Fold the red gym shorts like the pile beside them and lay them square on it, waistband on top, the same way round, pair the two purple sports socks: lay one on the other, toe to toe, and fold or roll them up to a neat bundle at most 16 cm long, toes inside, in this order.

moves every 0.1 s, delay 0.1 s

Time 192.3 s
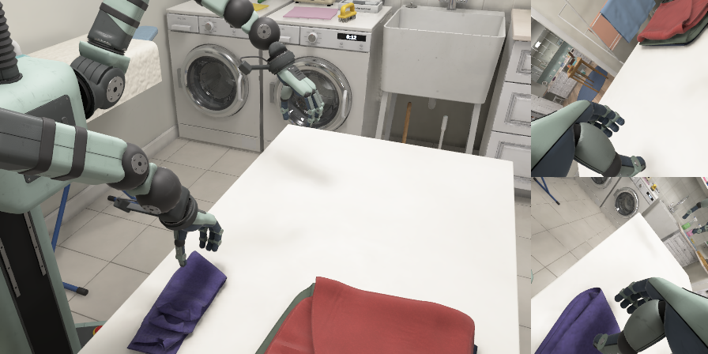C531 R469647423496600493551508586051t512508604i518571605m503572605r489572602e414557367 L518614500500600500416500554050t512492605i518430606m503430605r489429602e438530529

R501515506
R500513504
R500507502500500500500
R499502501
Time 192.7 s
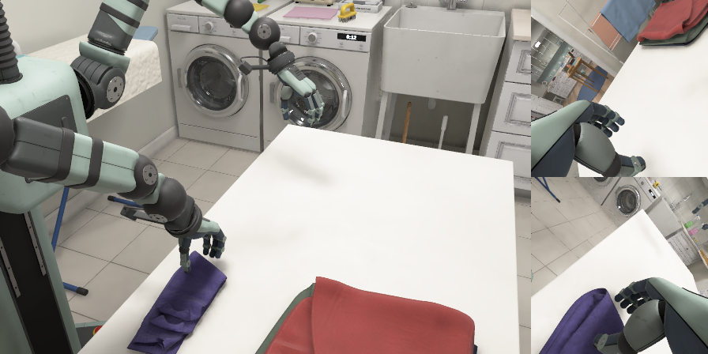C531 R469652425496600492551509585051t512508604i518571605m503572605r489572602e418560369 L518614500500600500416500554050t512492605i518430606m503430605r489429602e438530529

hold
hold
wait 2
R499499498
hold
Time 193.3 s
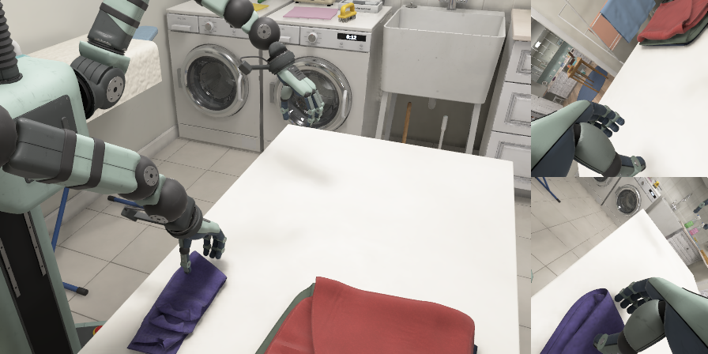C531 R469652425496600492551509585051t512508604i518571605m503572605r489572602e418560369 L518614500500600500416500554050t512492605i518430606m503430605r489429602e438530529

hold
hold
R499501500500501500500
R501502502500502500500
R502503503500503500500
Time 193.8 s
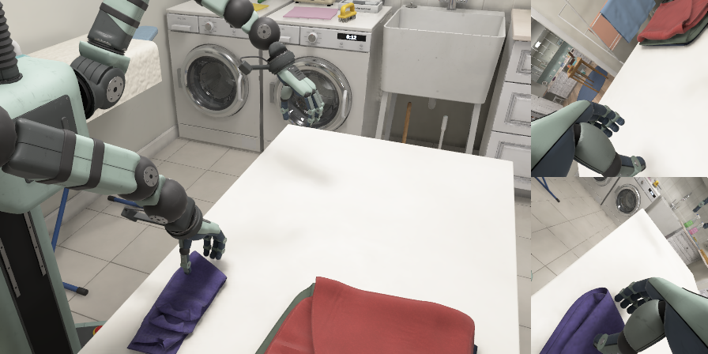C531 R470653426495600492552509585051t512508604i518571605m503572605r489572602e418561369 L518614500500600500416500554050t512492605i518430606m503430605r489429602e438530529

R502502504499503500500
R501503503
R500504501500501500500
R499505500
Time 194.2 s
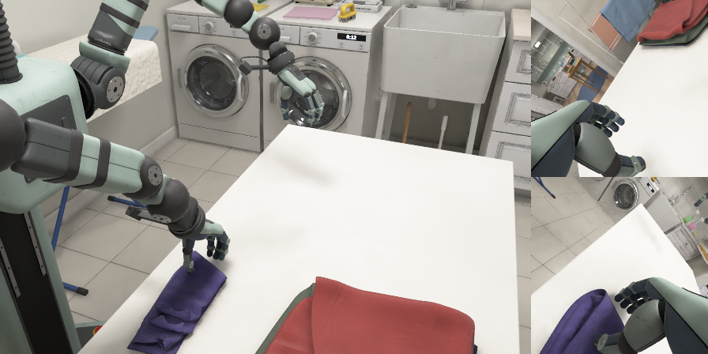C531 R471655427495600492555510583051t512508604i518571605m503572605r489572602e420561370 L518614501500600500416500554050t512492605i518430606m503430605r489429602e438530529

R499505499
R499505500
R499505500
R499504500
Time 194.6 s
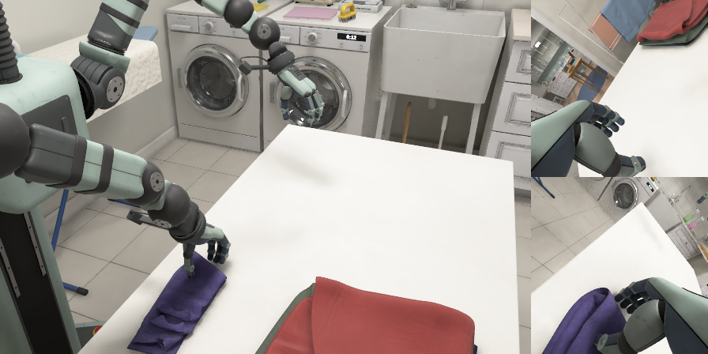C531 R471657427495600492555510583051t512508604i518571605m503572605r489572602e421563370 L518614500500600500416500554050t512492605i518430606m503430605r489429602e438530529

R499503499
R499503499
R499503499
R499503499t500499501
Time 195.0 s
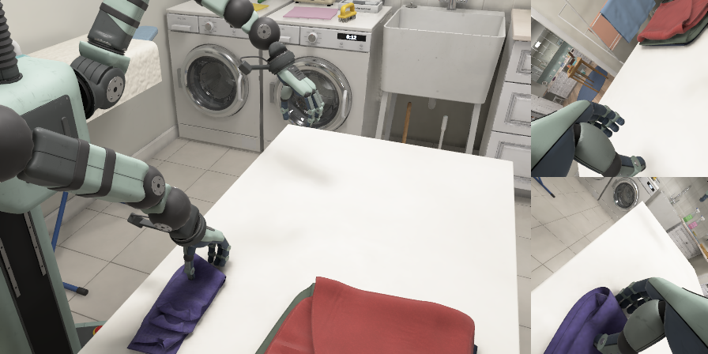C531 R471658427495600492555509583051t513508604i518571605m503572605r489572602e421564371 L518614500500600500416500554050t512492605i518430606m503430605r489429602e438530529

R499499500
R499499499i500501500
hold
hold
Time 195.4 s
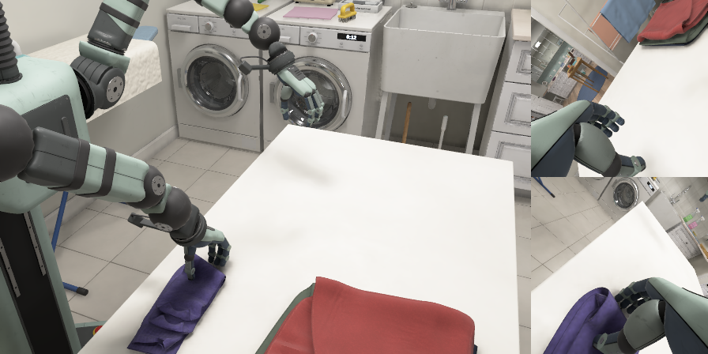C531 R471658427495600492555510583052t513507605i518572605m503572605r489572602e421564371 L518614500500600500416500554050t512492605i518430606m503430605r489429602e438530529

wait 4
R498501500t500499499
hold
hold
R498501499
hold
hold
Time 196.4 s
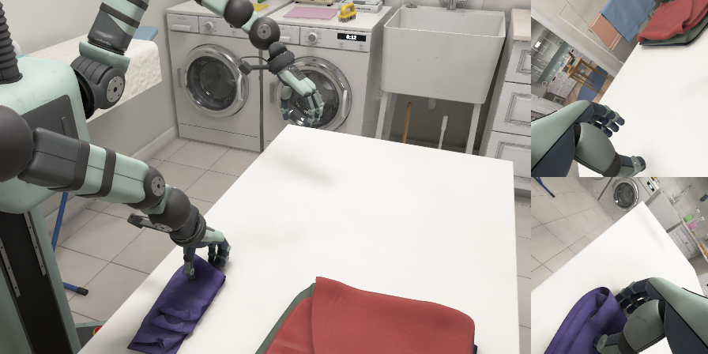C531 R471658427495600492555509583052t513507604i518572605m503572605r489572602e421564370 L518614500500600500416500554050t512492605i518430606m503430605r489429602e438530529

hold
Rt500502500i500498500m500498500r500498500
R498502499499501501500t500506500i500497500m500499500r500495500
R498502498t501512500i500494500m500497500r500495500
R498501497499500501500t502523497i500487499m500494499r500496500
R497501497t502522496i500486499m501493499r500497500
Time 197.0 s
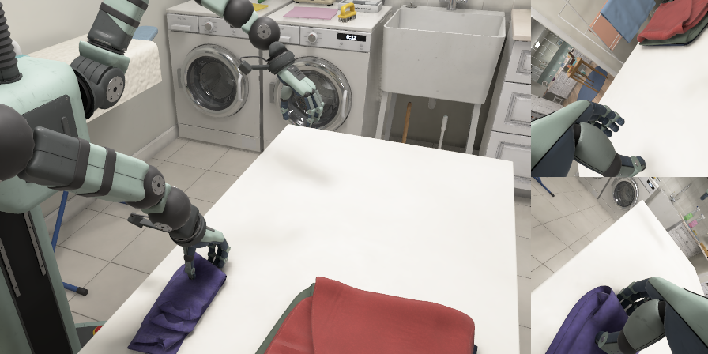C531 R470658427494599491556511583038t513517604i518566605m503569605r489567602e421563371 L518614501500600500416500554050t512492605i518430606m503430605r489429602e438530529

R498501498t502526492i499484497m501490498r500495500
R498501498499500500500t499491502i500503501m500500501r500498500
R498501498499500501500t499490503i500503501m500502501r500499500
R498500498499500501500t499482504i500505501m500500501r500499500
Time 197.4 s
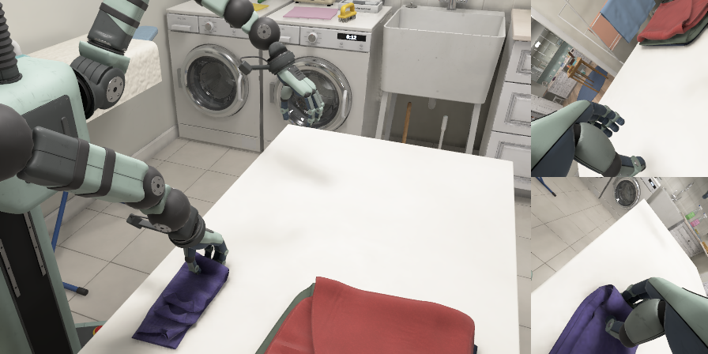C531 R470658426493599490555512583024t513525603i517560605m504564605r489564602e421563371 L518614500500600500416500554050t512492605i518430606m503430605r489429602e438530529

R498501498498500501500t499486503i500503501m500497501
R498501497t499494502i500500501m500499501r500498500
R498502497498500501500t500501500i500498500m500497500r500497500
R498502497t501511498i500495499r500495500
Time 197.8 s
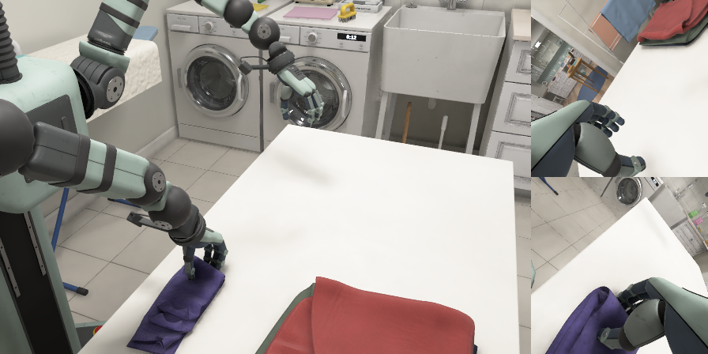C531 R470658426492599488555514582034t512516605i518562606m504562605r489562602e421562372 L518614501500600500416500554050t512492605i518430606m503430605r489429602e438530529

R497502497498500502500t502522494i500488497m500494498r500494500
Rt503531488i500483495m500492497
R498500499498500501500t503529487i499484495m500491497r500497500
R498500499498500501500t503521490i499487496m500493498r500497500
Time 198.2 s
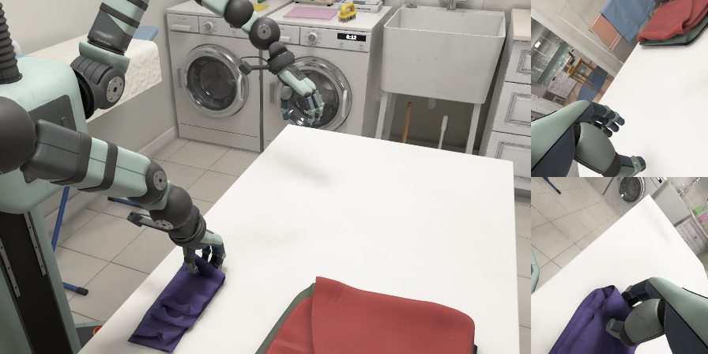C531 R469659425490599486555517582007t513534600i518553603m504554603r489556602e422562373 L518614500500600500416500554050t512492605i518430606m503430605r489429602e438530529

R498501499498500501500t503519491m500495499r500497500
R498501498498500501500t503519491i500485495m500495499r500496500
R498501497498500501500t503520490i500484494m500494499r500496500
R498501497498500501500t503521489i500483494m500493498r500496500
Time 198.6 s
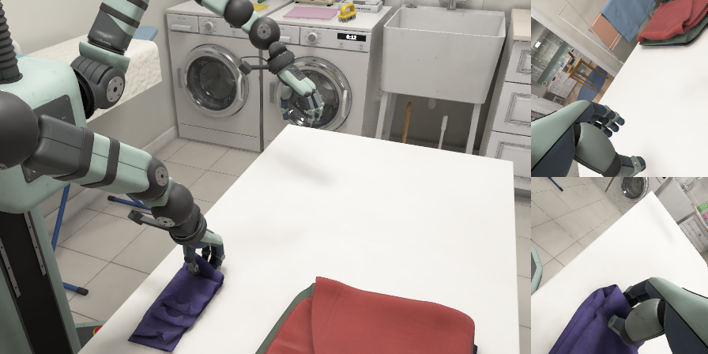C531 R469659424489598483555520581005t513535601i518553604m503553603r489553602e422561374 L518614501500600500416500554050t512492605i518430606m503430605r489429602e438530529

R497501498498500501500
R497501498498500502500t503522489i499482494m500493498r500497500
R497501498498500502500
R498501497498500501500t503523488r500497499
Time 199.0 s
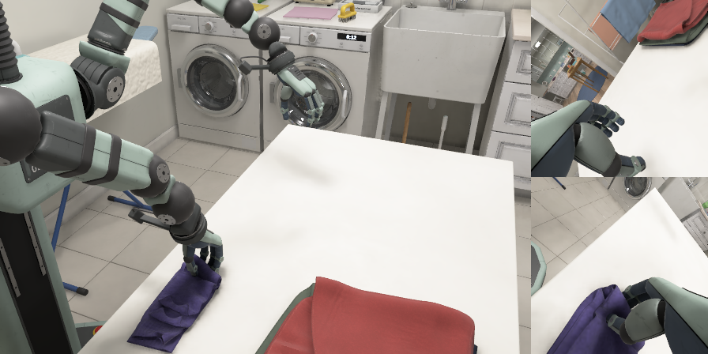C531 R468658424487597481554523581005t514535602i519552605m503552604r489551603e422560376 L518614501500600500416500554050t512492605i518430606m503430605r489429602e438530529

R498501497498500501500t503524487i498481492m501492497r500497499
R498501497498500501500
hold
R498501499i498481493
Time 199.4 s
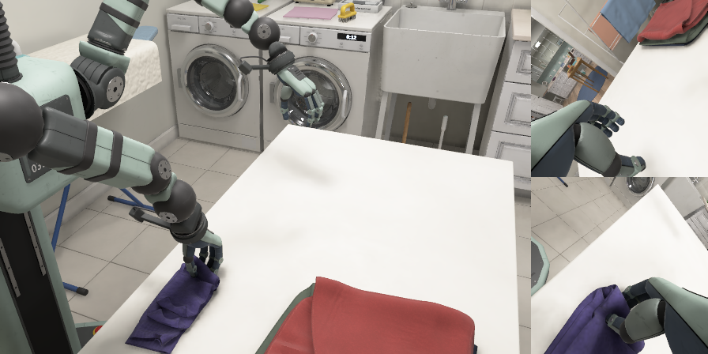C531 R468658423486597479554526580005t514534602i519552605m504551604r489549602e423560377 L518614501500600500416500554050t512492605i518430606m503430605r489429602e438530529

Rr501498500
Rt502525487m500492497
Rr500497500
Ri498481492r500497499
Rt503526486m500492497
Ri496481492
Rm501491497r500497499
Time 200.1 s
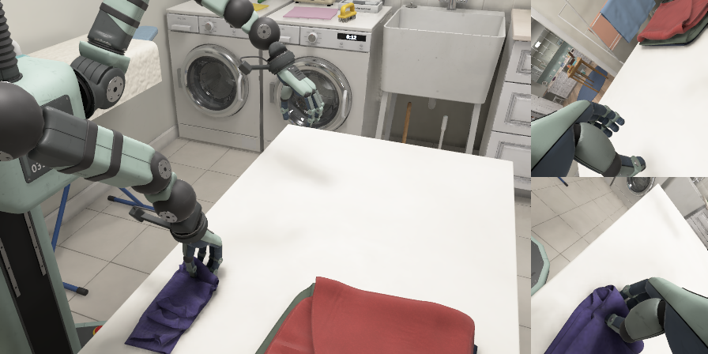C531 R468658423486597479554526580004t515534603i524549605m503551604r489548603e423560377 L518614500500600500416500554050t512492605i518430606m503430605r489429602e438530529

hold
hold
Rt504527485i501481492m500492496
hold
R498497498501500499500
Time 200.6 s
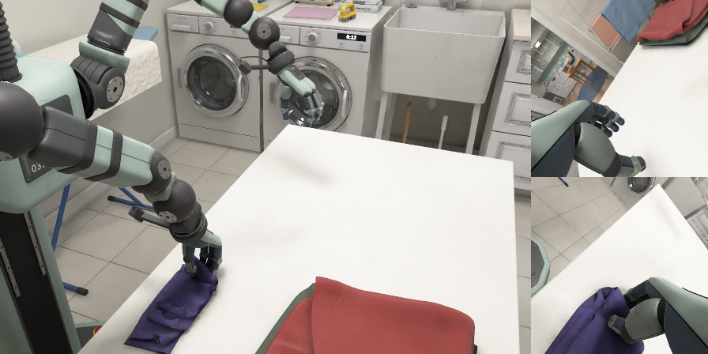C531 R468658423485597479554526580003t513534603i515550605m503549605r489547602e423560377 L518614500500600500416500554050t512492605i518430606m503430605r489429602e438530529

R497492496503500498500
R497487494505499497500
R497485493505499497500
R496484493506499496500
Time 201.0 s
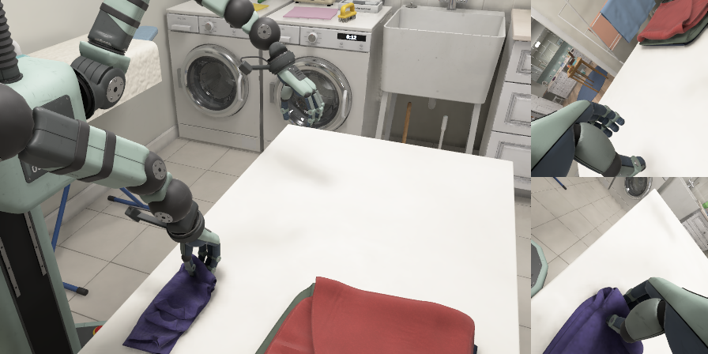C531 R468656422488598482554522581003t512534603i515551605m503549604r489547602e420558373 L518614500500600500416500554050t512492605i518430606m503430605r489429602e438530529

R496485493506499496500
R496486492507498496500
R496486491507498496500
R495487490507498495500
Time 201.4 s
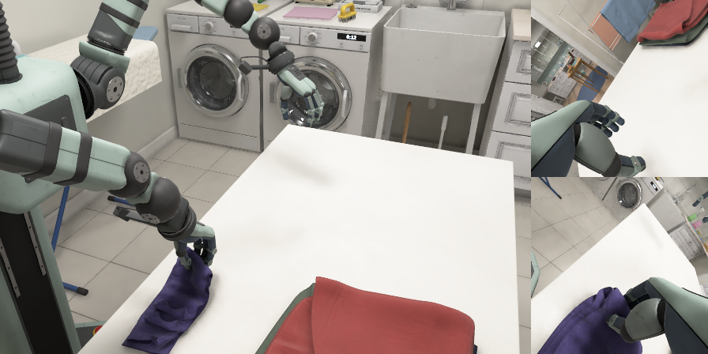C531 R466649419494600492553510584003t513534602i515551605m503549604r489547602e412557364 L518614501500600500416500554050t512492605i518430606m503430605r489429602e438530529

R494487490508498495500
R494488489508498495500
R495489488508498495500
R495491487509498495500
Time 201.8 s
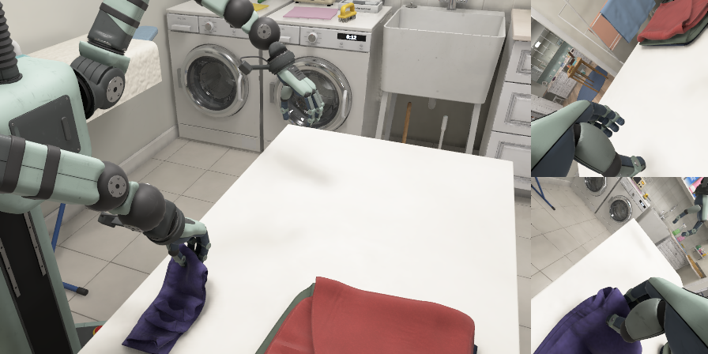C531 R465644414502600503550497586003t513535602i515551605m503549604r489547602e404558356 L518614500500600500416500554050t512492605i518430606m503430605r489429602e438530529

R494493487509498496500
R493494487509498496500
R493494486509498495500
R493495485509498495500
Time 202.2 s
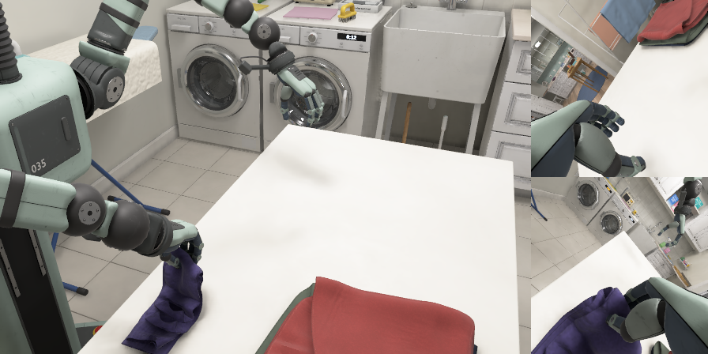C531 R463641410507599514548485586003t513535602i515551605m503550604r489547602e397561350 L518614500500600500416500554050t512492605i518430606m503430605r489429602e438530529

R494496485509498495500
R494497485509498495500
R494499486510498495500
R494501487509498495500
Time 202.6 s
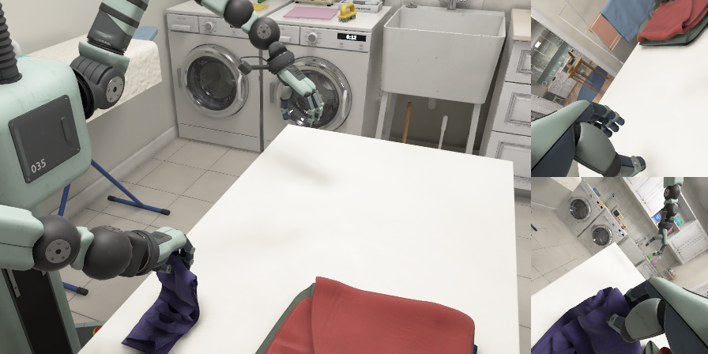C531 R461640404514595527544470585003t513535602i515551605m503550604r489547602e389567343 L518614500500600500416500554050t512492605i518430606m503430605r489429602e438530529

R494504486509498496500
R495506487509497496500
R495507488509497496500r501498500
R495508489508498496500
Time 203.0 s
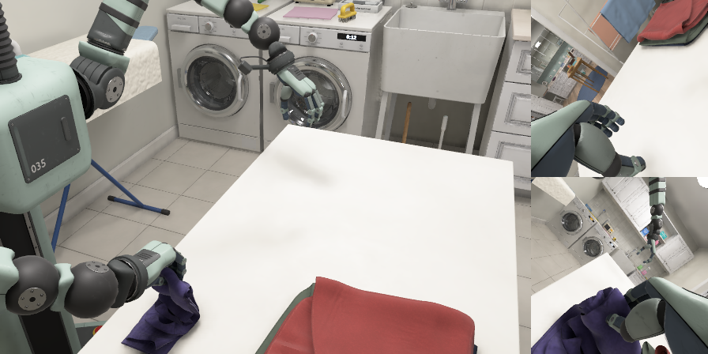C531 R459641398518590540539456581003t513535602i515551605m503550604r489547602e384574339 L518614500500600500416500554050t512492605i518430606m503430605r489429602e438530529

R495508489507499496500
R496508490507498497500i502479491
R496508491507498497500
R497509492507498497500
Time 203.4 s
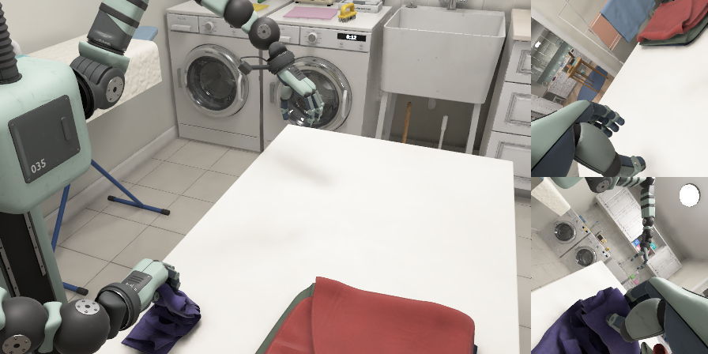C531 R458645393522583551533445577003t513535602i514551605m503550604r490546603e382582337 L518614500500600500416500554050t512492605i518430606m503430605r489429602e438530529

R497509493506499497500
R497509493506499498500t504526486
R497508494506499498500
R497506496
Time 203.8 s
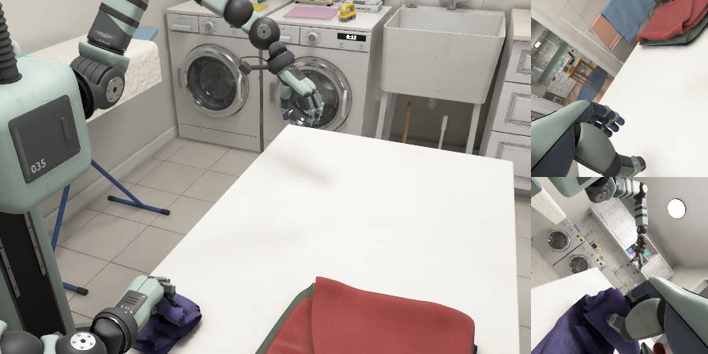C531 R457648391523578558530438572002t513536602i513552605m503550604r490546603e382587336 L518614500500600500416500554050t512492605i518430606m503430605r489429602e438530529

Rm501491496
hold
hold
hold
hold
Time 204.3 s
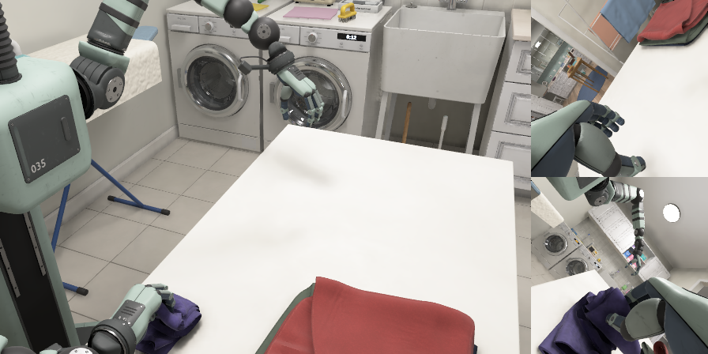C531 R456650390524576560529435571002t513536602i513552605m503550605r490546603e382590336 L518614500500600500416500554050t512492605i518430606m503430605r489429602e438530529

R500500501
R500500502
hold
R499499501
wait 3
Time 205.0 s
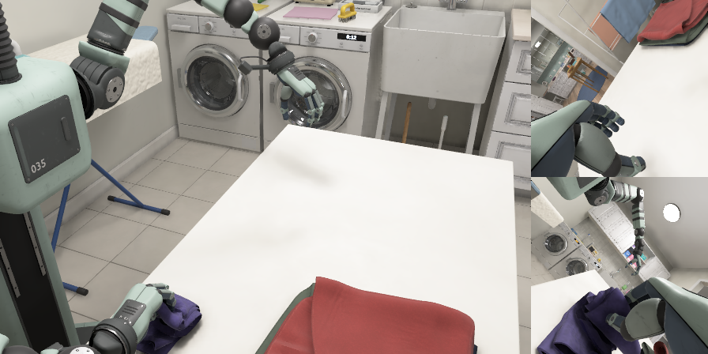C531 R456650390524576560529435571002t513536602i513552605m503550605r490546603e382590336 L518614500500600500416500554050t512492605i518430606m503430605r489429602e438530529

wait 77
R499498501498500501500t503521489i503482493m501493497
R499497501495500502500t502519491i503484494m501494497
R499497501493501502500t501513495i503487496m501495498r500500499
R498497500493501502500t500502499i502494498m500499499r500503499
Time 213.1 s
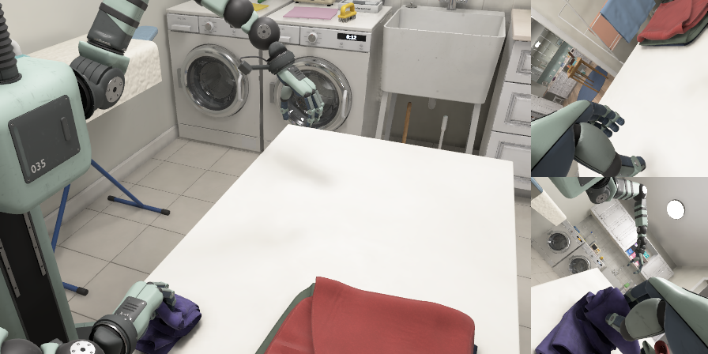C531 R456649390522580556530440574003t514535603i516552606m503550605r490546603e382586336 L518614500500600500416500554050t512492605i518430606m503430605r489429602e438530529

R498497499493501502500t499491501i502501499m500503500r500507499e498491500
R499497499493501503500t498493501i501499499m500501500r500504500
R499498499494501503500t499491501i500503500m500504501r500506500
R498498498493501503500t499494501r500503500
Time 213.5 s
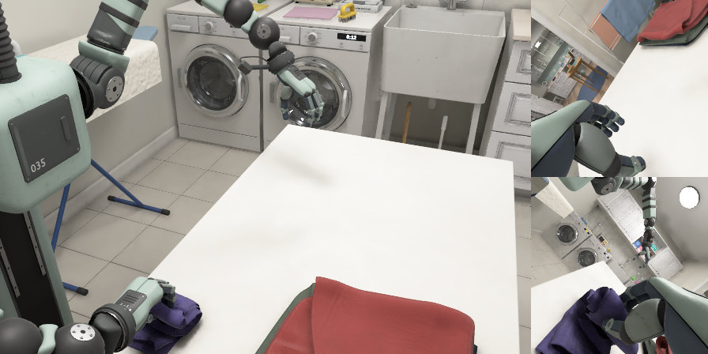C531 R456649389520586547534449579013t513526604i518552605m503552605r490552602e381582337 L518614500500600500416500554050t512492605i518430606m503430605r489429602e438530529

R498498498493501502500t499492500i500506500m500505500r500505500
R498499497494500502500t500499500i500502500m500501500r500501500
R497499495495500502500t500498500i500504500m500503500r500504500
R496499492494501503500t501500500i500502500m500502500r500502500
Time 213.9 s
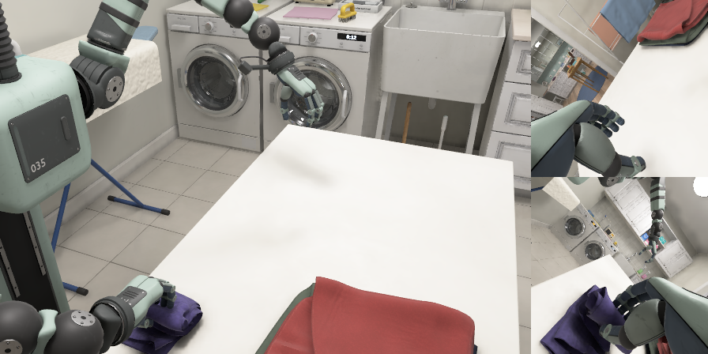C531 R455649387517590539536457583022t512521605i518556605m503556605r490556602e381578337 L518614500500600500416500554050t512492605i518430606m503430605r489429602e438530529

R495499490494501503500i500502500m500503500r500503500
R494499489495500502500m500501500r500501500
R493499488495500502500t500499500i500501500m500501500r500501500
R493499487494500502500m500501500r500501500
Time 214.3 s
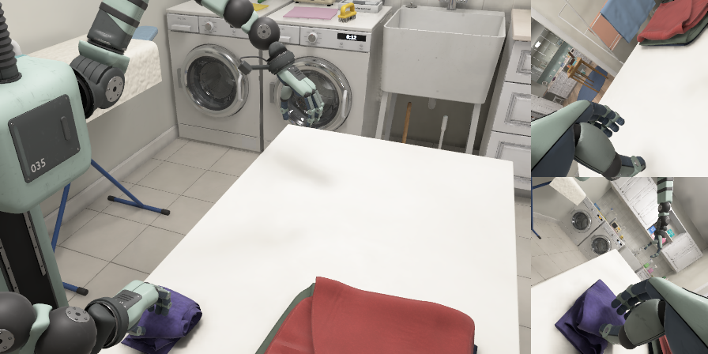C531 R453649382514594532538465586025t513521605i518558605m503558605r490559602e379574338 L518614500500600500416500554050t512492605i518430606m503430605r489429602e438530529

R494499488494500503500
R494499489495500503500t500499500i500501500r500501500
R495499491495501502500
R496499492494501502500t500498500i500501500m500501500r500501500
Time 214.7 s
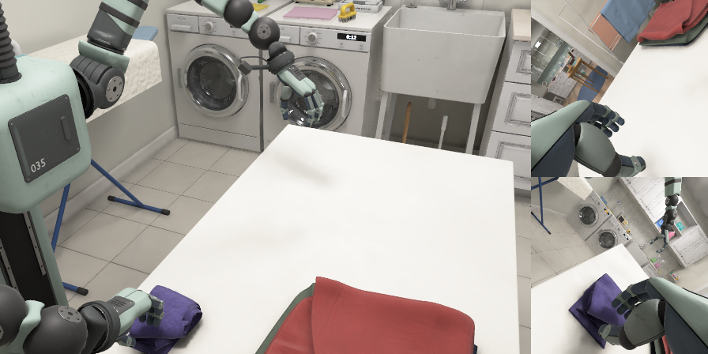C531 R451649377511596525540473588027t513520605i518559605m503559606r490560602e378571338 L518614500500600500416500554050t512492605i518430606m503430605r489429602e438530529

R497498495495501502500t500498500i500502500m500502500r500502500
R498497498495501502500i500501500r500501500
R499494499495501503500t500497500i500503500m500503500r500503500
R499491499495501503500t500499500i500501500m500501500r500501500
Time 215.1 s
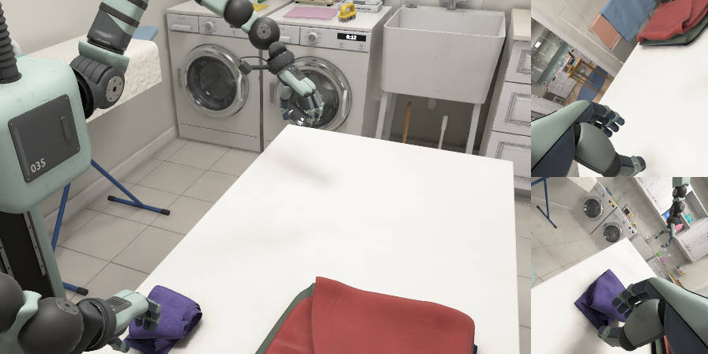C531 R450647375508598517542481589031t513518605i518561605m503561606r489562602e378567340 L518614500500600500416500554050t512492605i518430606m503430605r489429602e438530529

R499488500496501502500t500496500i500503500m500503500r500504500
R498485500496502502500t500499500i500501500m500501500r500501500
R498483500495502502500t500496500i500504500m500504500r500504500
R499481500495501502500t500499500i500501500m500501500r500501500
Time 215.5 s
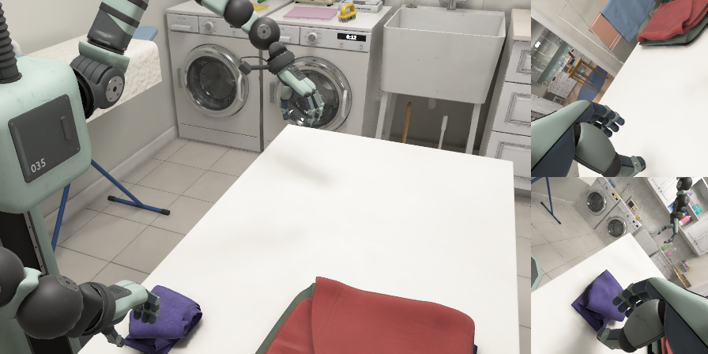C531 R450642375505599511544488589036t512515605i518564605m503564606r489564602e377562342 L518614500500600500416500554050t512492605i518430606m503430605r489429602e438530529

R500481500495501502500t500496500i500504500m500504500r500504500
R500482500496501502500t500496500
R499488501497501501500i500503500
Re499500500
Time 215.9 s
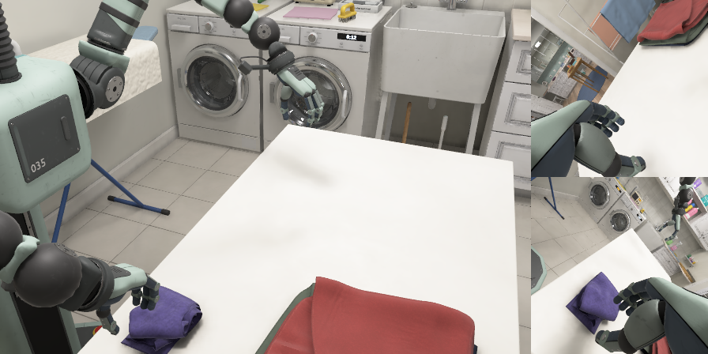C531 R450635375503600505546494589044t512511605i518567605m503567606r489568602e376557344 L518614500500600500416500554050t512492605i518430606m503430605r489429602e438530529

R499499500
hold
R499499500i500501500m500501500r500501500 Lt500502500i500498500m500498500r500498500
R499495501t500498500i500502500m500502500r500502500
